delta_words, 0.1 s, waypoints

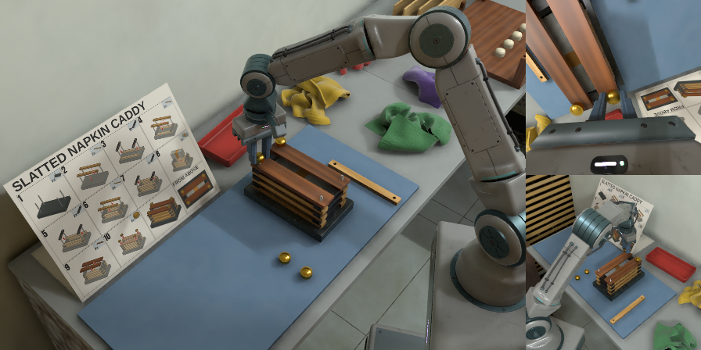R -11 942 943, -2 100 -1, -85 -2 -53, 24. Base. Camera 1091, 0 73 68, 100 0 0

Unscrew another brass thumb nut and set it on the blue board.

R left 6 up 20 near 6 cw 1 close 24 B500500500
